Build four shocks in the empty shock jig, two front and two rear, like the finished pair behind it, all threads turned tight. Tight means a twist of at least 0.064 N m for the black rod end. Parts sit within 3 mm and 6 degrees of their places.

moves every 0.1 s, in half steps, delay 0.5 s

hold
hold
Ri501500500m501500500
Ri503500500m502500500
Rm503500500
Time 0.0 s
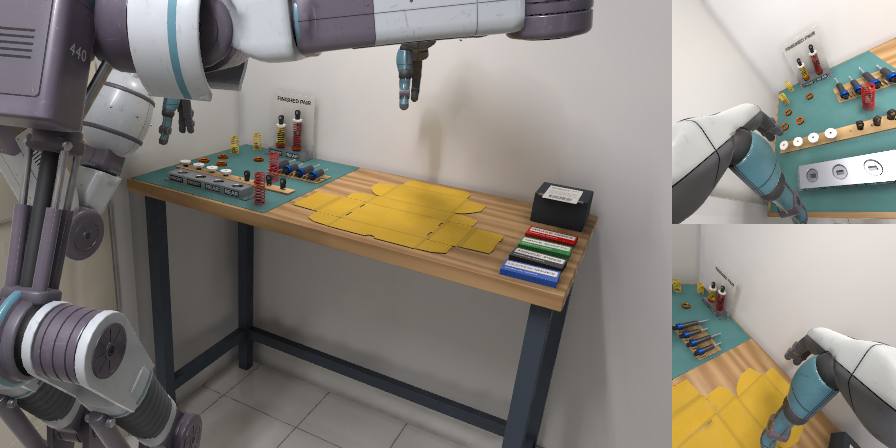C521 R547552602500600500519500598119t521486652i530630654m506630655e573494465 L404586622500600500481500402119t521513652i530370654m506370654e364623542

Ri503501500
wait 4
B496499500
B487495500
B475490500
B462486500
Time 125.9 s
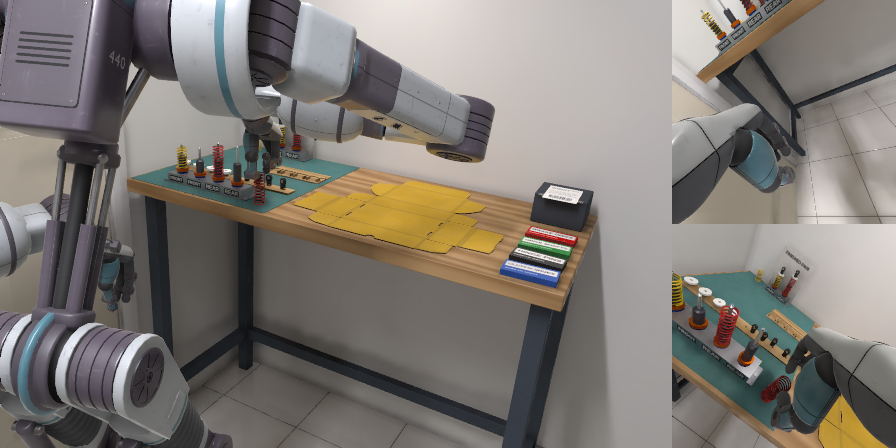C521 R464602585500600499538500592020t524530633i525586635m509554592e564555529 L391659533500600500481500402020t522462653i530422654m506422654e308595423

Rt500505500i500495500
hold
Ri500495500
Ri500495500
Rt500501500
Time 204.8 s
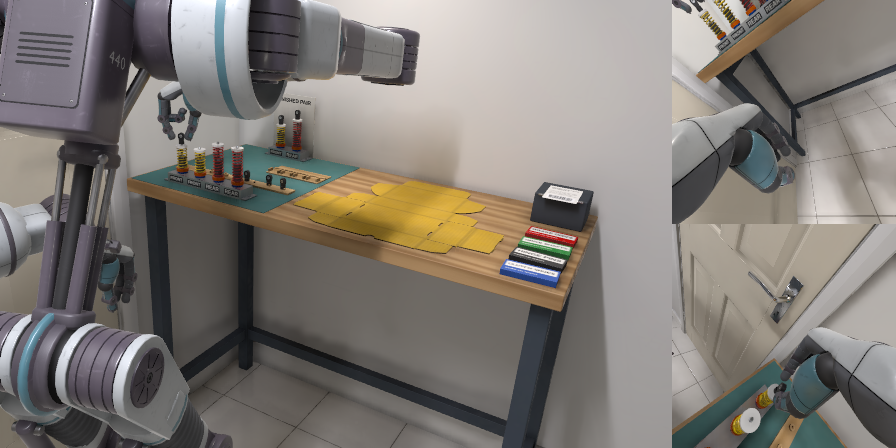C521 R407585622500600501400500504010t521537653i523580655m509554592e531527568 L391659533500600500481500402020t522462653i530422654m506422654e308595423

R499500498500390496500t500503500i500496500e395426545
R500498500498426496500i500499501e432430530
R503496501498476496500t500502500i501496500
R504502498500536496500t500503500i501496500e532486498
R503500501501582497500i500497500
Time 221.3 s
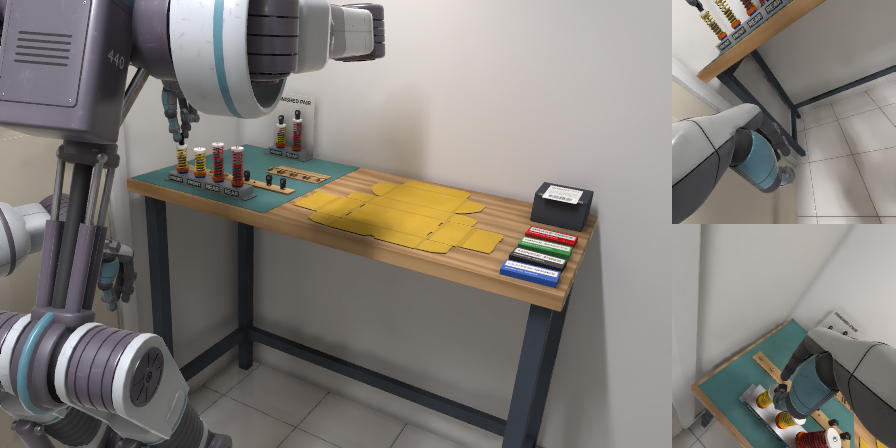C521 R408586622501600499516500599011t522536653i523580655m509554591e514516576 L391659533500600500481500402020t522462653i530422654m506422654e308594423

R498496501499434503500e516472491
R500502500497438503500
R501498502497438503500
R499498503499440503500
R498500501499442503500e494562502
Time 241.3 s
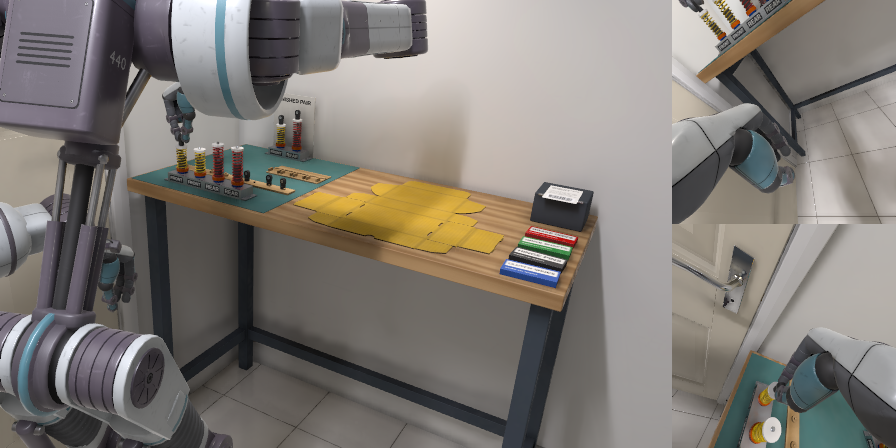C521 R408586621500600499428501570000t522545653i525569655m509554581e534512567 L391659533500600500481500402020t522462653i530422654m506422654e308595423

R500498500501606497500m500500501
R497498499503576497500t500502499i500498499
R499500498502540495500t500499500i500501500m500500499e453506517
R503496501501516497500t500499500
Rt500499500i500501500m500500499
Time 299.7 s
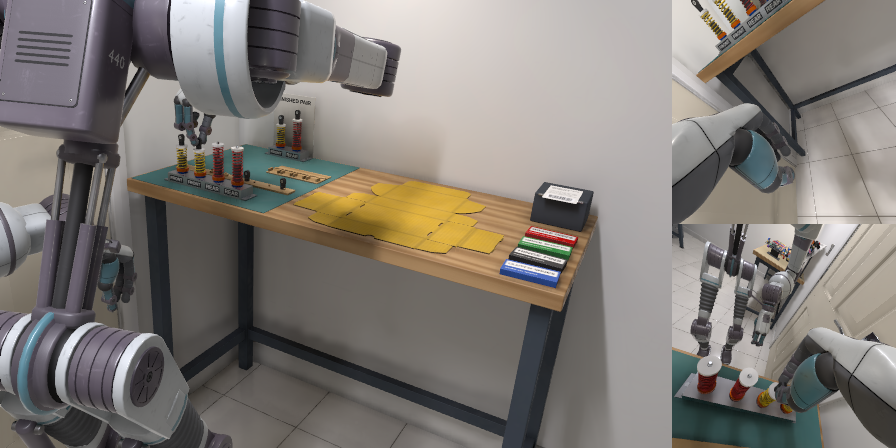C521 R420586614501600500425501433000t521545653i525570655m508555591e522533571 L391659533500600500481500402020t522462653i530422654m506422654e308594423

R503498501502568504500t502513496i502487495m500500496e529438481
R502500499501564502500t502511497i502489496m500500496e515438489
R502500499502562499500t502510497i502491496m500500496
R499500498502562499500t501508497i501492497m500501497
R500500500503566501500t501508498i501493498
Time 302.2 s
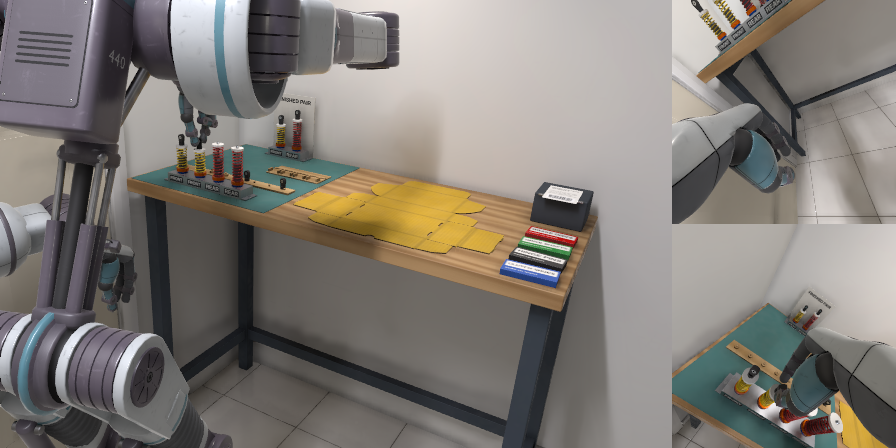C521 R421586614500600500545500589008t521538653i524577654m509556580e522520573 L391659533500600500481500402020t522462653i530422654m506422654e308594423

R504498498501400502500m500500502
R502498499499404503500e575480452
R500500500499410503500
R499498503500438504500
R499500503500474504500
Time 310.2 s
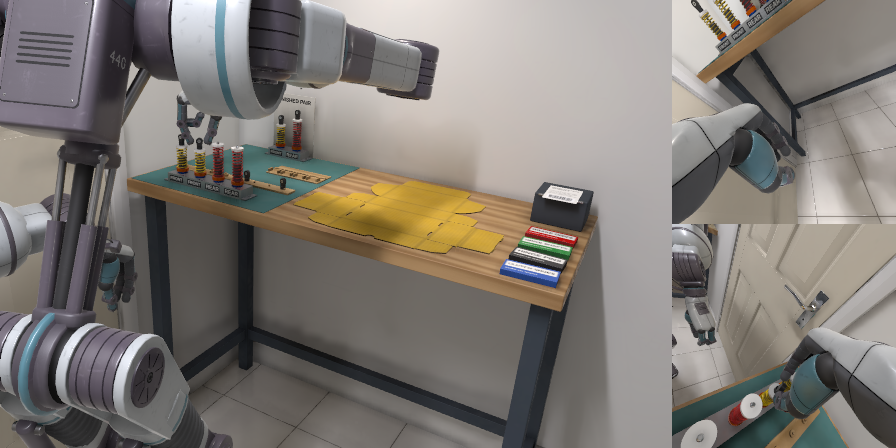C521 R421586614499600501402499479010t522537653i523579655m509554593e540532561 L391659533500600500481500402020t522462653i530422654m506422654e308594423

hold
hold
hold
hold
hold
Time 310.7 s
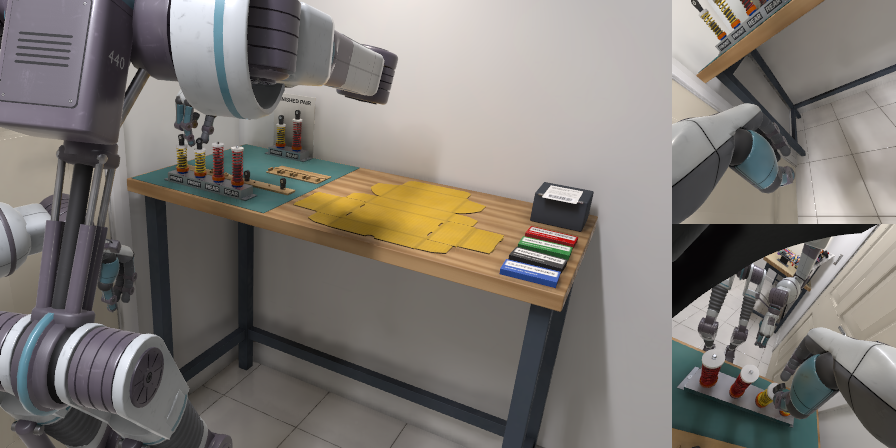C521 R420586614499600500440500420010t522537653i523579655m509554593e520537571 L391659533500600500481500402020t522462653i530422654m506422654e308595423

hold
R501500497500454500500t500502500i500497500e460486519
R501500497500414500500t500504500i501496500e429466533
R496498500500432500500i501496500
R496498502499474498500t500503500i501496500
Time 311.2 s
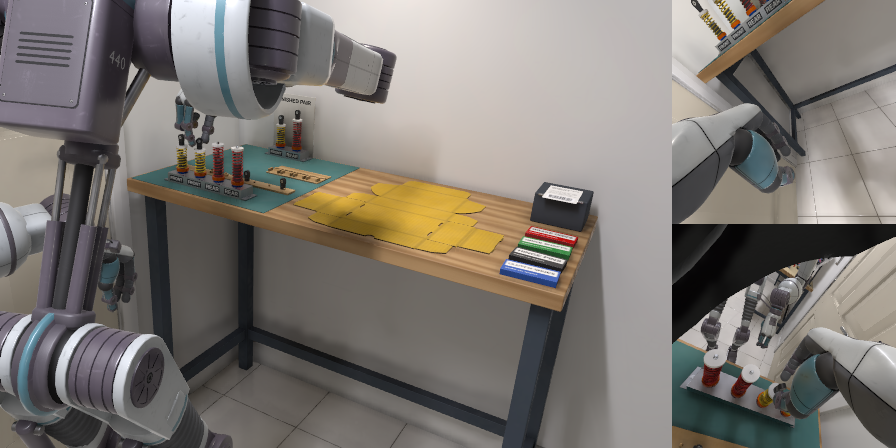C521 R420586614500600500440500420010t522537653i523579655m509554593e519536572 L391659533500600500481500402020t522462653i530422654m506422654e308595423

Rt500503500i500496500
R504498498t500503500i500496500e498490501
Rt500503500i500496500
R498500501500506500500t499503500i500496500
R498504501500538500500t499503500i500496500
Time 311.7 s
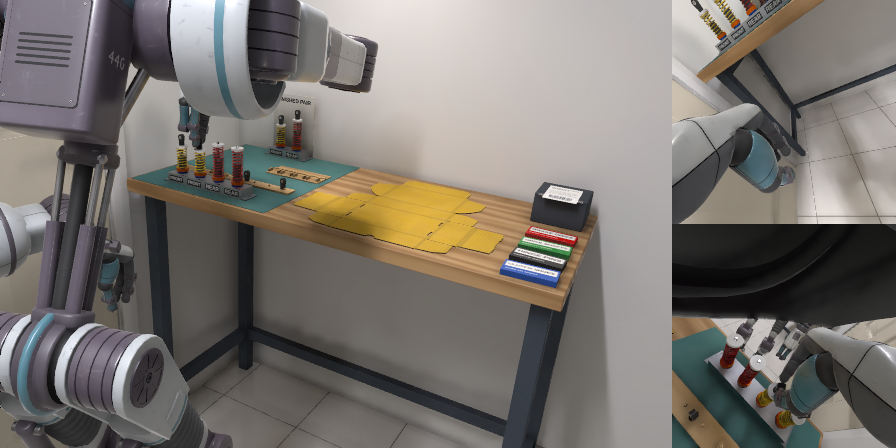C521 R420586613499600500478500403005t522540653i524576655m509554593e510532576 L391659533500600500481500402020t522462653i530422654m506422654e308595423

R500500500500572500500t500499500e564514476
R504500500500590500500t502510497i502489496m500500498
R504500500501592502500t504523491i504478490m500499496e587510460
R501500502502584504500t506534486i506470485
R498500501502572504500m500500496e571500462
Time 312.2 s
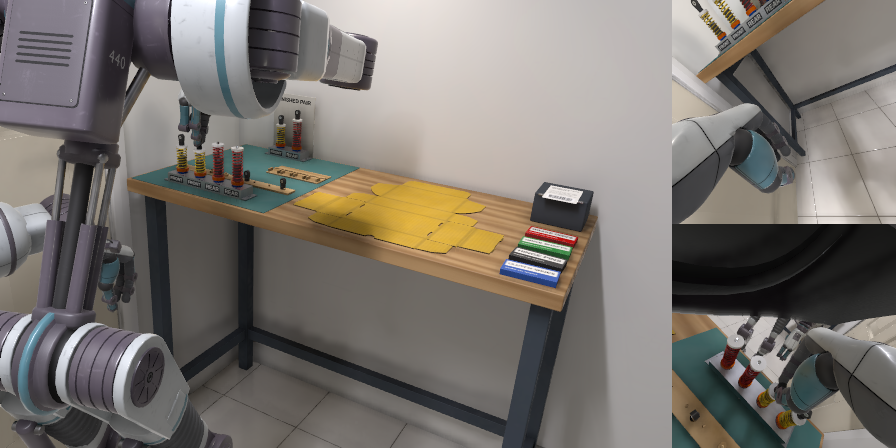C521 R420586613500600500474500404000t521544653i524570655m509554593e510531576 L391659533500600500481500402020t522462653i530422654m506422654e308594423

R500498500500560504500m500500496
R501498502501550502500m500500496
R501498502501530502500t509532487m500500496
R500498500501512502500t507524491i504478490
Rt503508497i501492497m500500501
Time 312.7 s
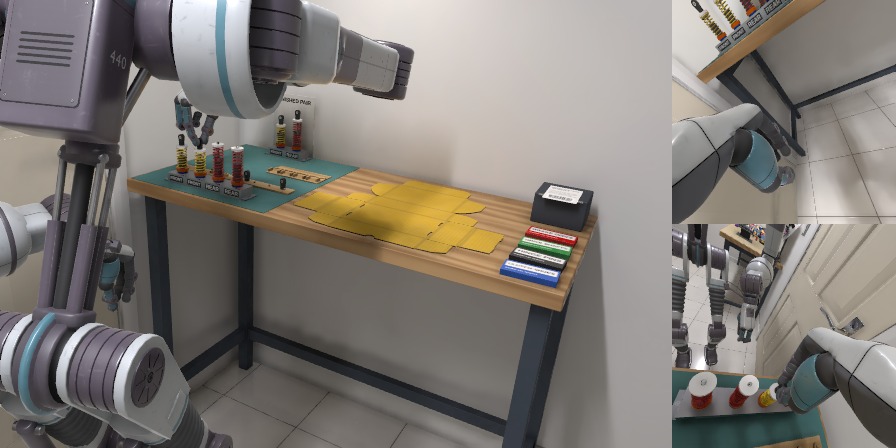C521 R420586614501600500415501448000t519545652i525567654m509553590e528534568 L391659533500600500481500402020t522462653i530422654m506422654e308594423

Rt501500500i500501500m500500503
Rt501500500
Rt501500500i500501500m500500501
Rt502500500
Rt502498500i500502500
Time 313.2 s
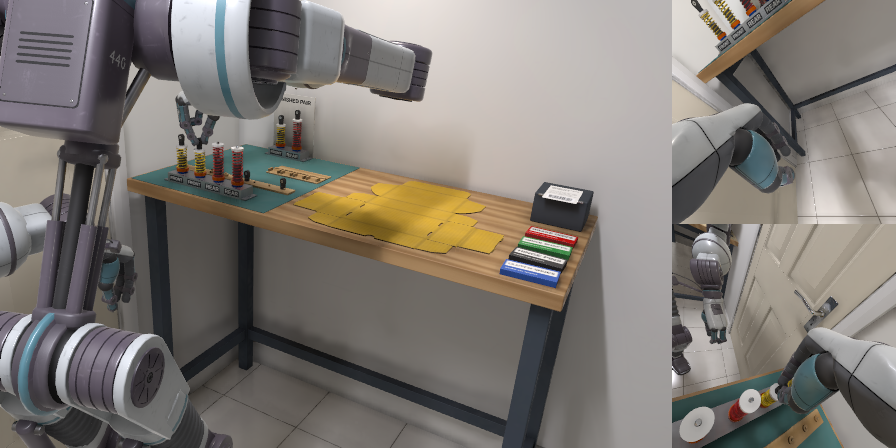C521 R420586614500600499403500475000t517545652i525567654m509554584e537533563 L391659533500600500481500402020t522462653i530422654m506422654e308594423

Rt503493500i499508500m500500502
Rt505491500i498512499m500500504
Ri498511500m500500505
Rt502498501i499505501m500500503
Rt501502501i500500501m500501502
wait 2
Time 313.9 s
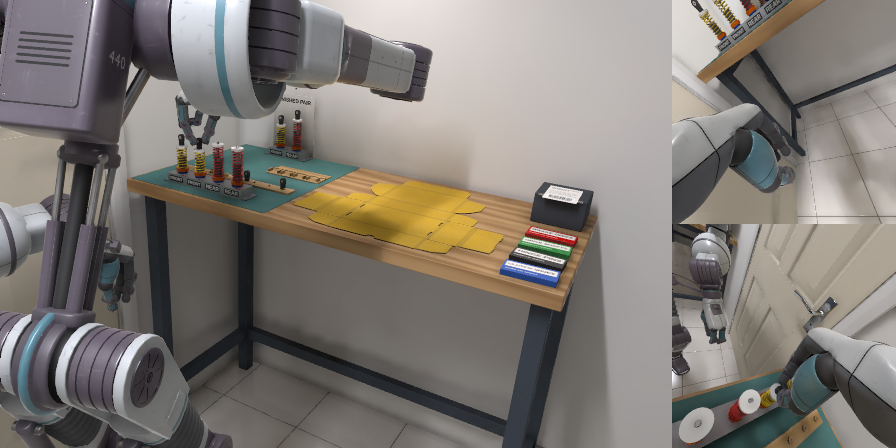C521 R420586614500600500403500475002t517541653i525572655m509554587e537533563 L391659533500600500481500402020t522462653i530422654m506422654e308594423

hold
hold
R500478500
R500456500500502500500t500501500i500499500e505472502
R500450500500512500500e513464499
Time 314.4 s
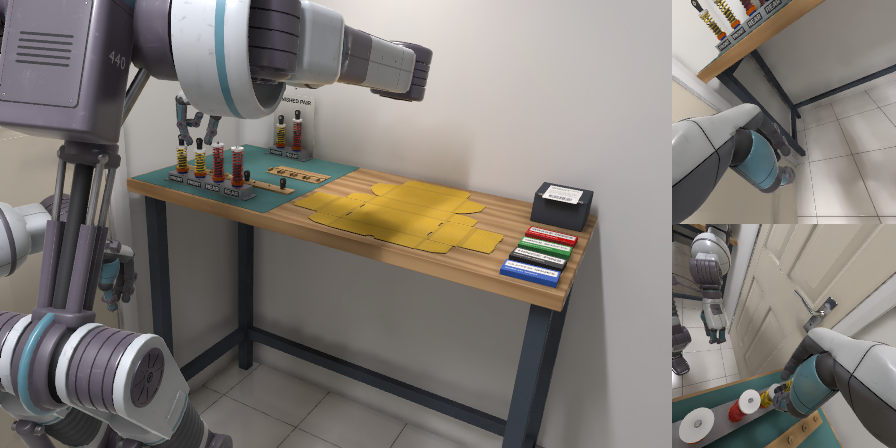C521 R420586614500600500403500475011t521536653i523580655m509554592e537533563 L391659533500600500481500402020t522462653i530422654m506422654e308594423

R500458500500524500500
R502468499500532500500
R503472501500538500500
R505482502500540500500
R510488502501538502500e529474481
R512496502501538502500
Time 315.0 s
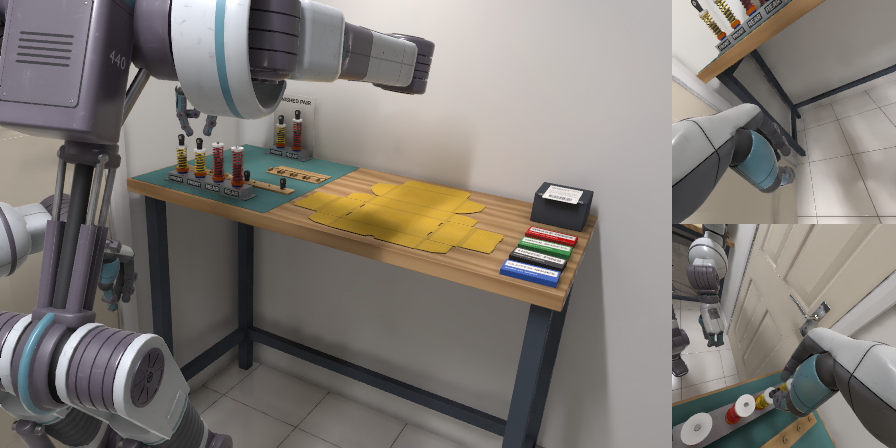C521 R420579614500600500402500478010t521537653i523579655m509555592e538529563 L391659533500600500481500402020t522462653i530422654m506422654e308595423

R512500504500538500500
R514506503500538500500
R515506505502538499500
R517510504502540499500
R519512505501540502500e517490484
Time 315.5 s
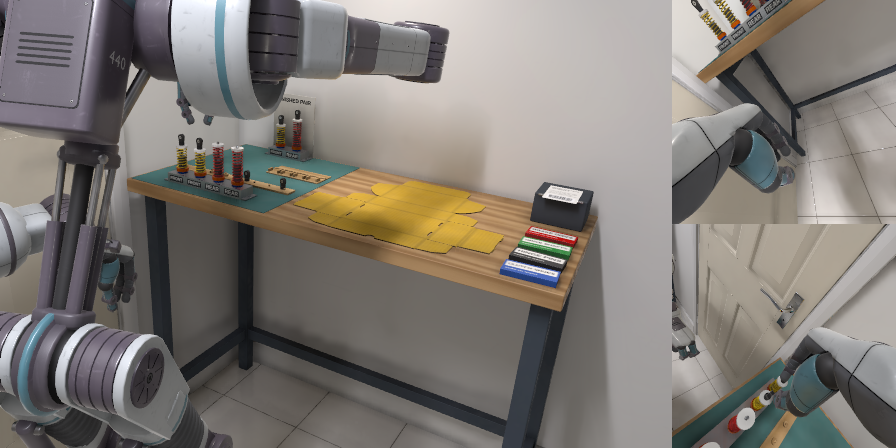C521 R421573614500600500401500511009t521537653i523579655m509555592e545522559 L391659533500600500481500402020t522462653i530422654m506422654e308595423

R519514505501538502500
R519512505500538500500
R519516505500540500500
R520514507502540499500
R519514505502538499500
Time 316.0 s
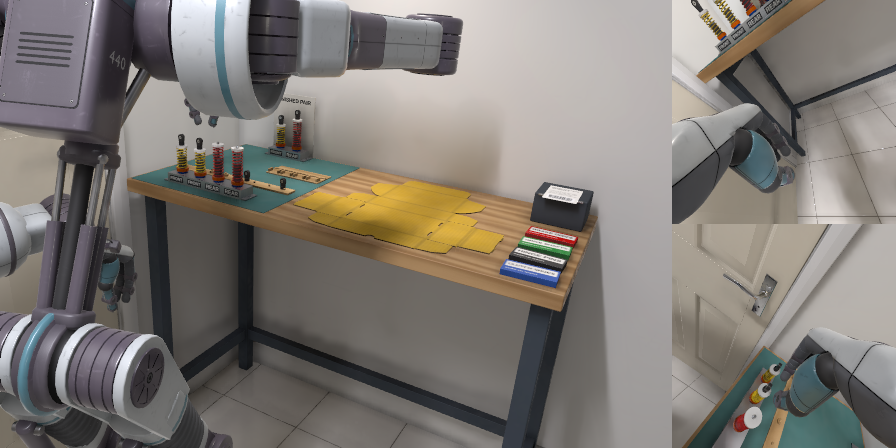C521 R425574615500600500411500546009t521537653i523579655m509555592e550518555 L391659533500600500481500402020t522462653i530422654m506422654e308595423

R519514505500538500500e500504500
R520514507500538500500
R519512505502538499500
R519514505501540497500
R519514505499540498500
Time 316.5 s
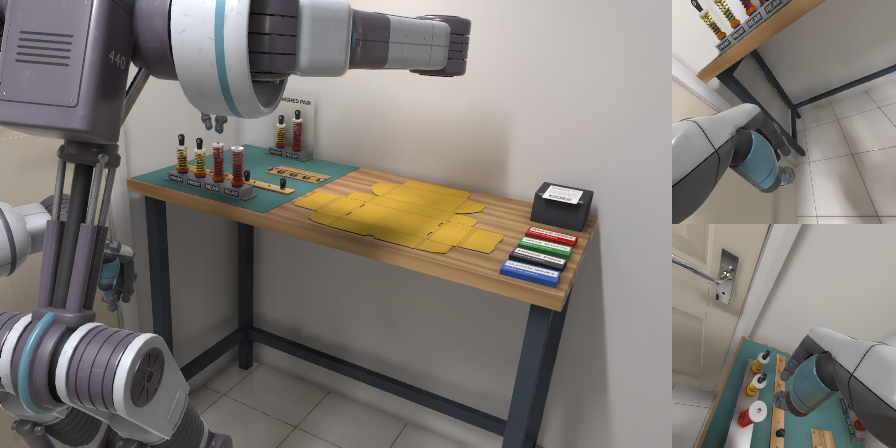C521 R430578617499600500433500574009t521537653i523579655m509555592e554519552 L391659533500600500481500402020t522462653i530422654m506422654e308594423

R519514505500538500500
R519514505500538500500e488510507
R519514505499538498500e485506511
R518514506501538497500e482508514
R518516506501538497500e482512514
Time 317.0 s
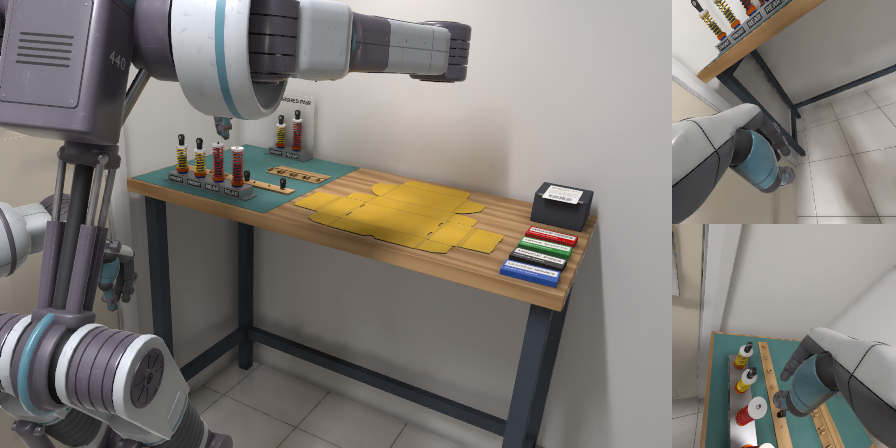C521 R436581618499600500463500593009t521537653i523579655m509555592e554522552 L391659533500600500481500402020t522462653i530422654m506422654e308595423

R519516505499540498500e482512514
R520514507499540498500e480512515
R519516505499538498500e480514515
R519514505499538498500e480514515
R519514505499538498500e478514515
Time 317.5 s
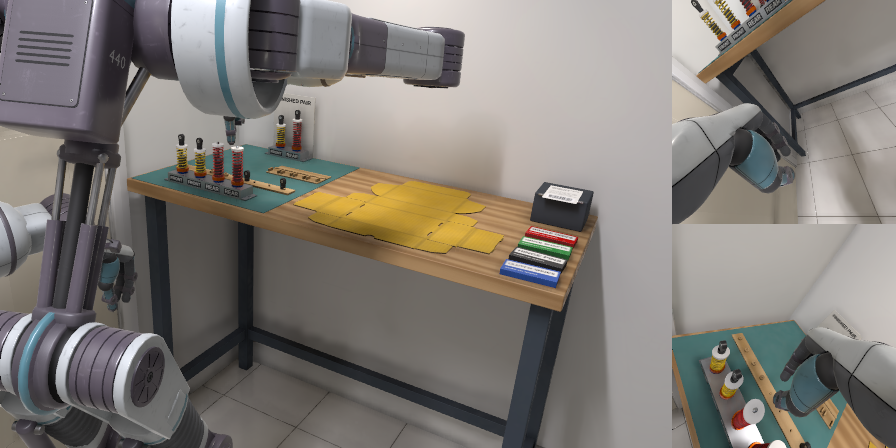C521 R441585620499600500498500600009t521537653i523579655m509555592e551525554 L391659533500600500481500402020t522462653i530422654m506422654e308594423

R518516506499538498500e477516514
R518514506502538499500e477516514
R518512506501536497500e479514513
R514512503499532498500e479516511
R508506503499522498500e486508508
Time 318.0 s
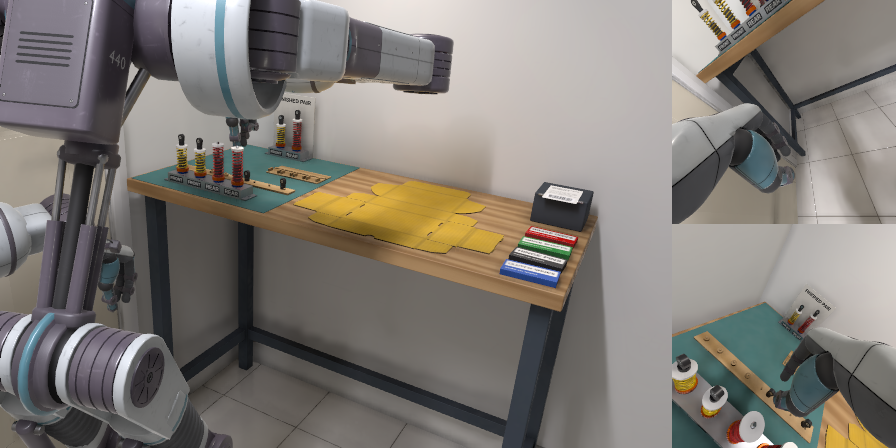C521 R446589621499600500533501594009t521537653i523579655m509555592e547529557 L391659533500600500481500402020t522462653i530422654m506422654e308595423

R507508501499512498500
hold
hold
R500498500500500500500
hold
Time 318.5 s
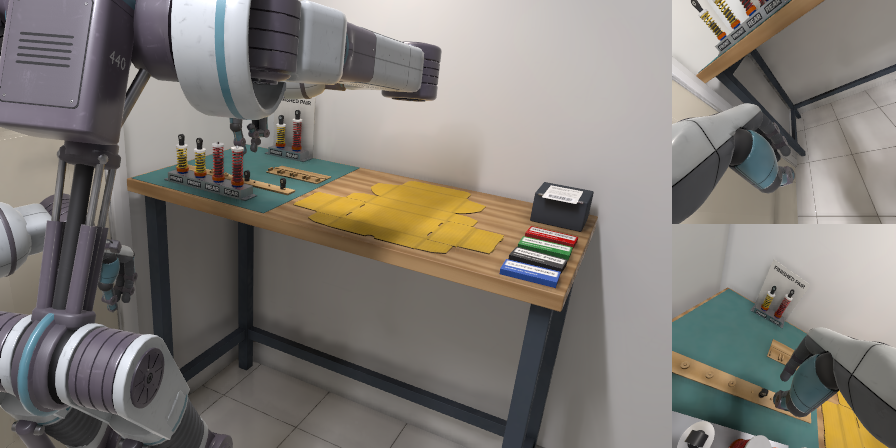C521 R451592622499600500562500578009t521537653i523579655m509555592e541533560 L391659533500600500481500402020t522462653i530422654m506422654e308595423

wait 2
R493522505
R489544511
R489554511
R491548510e488520503
R496544506
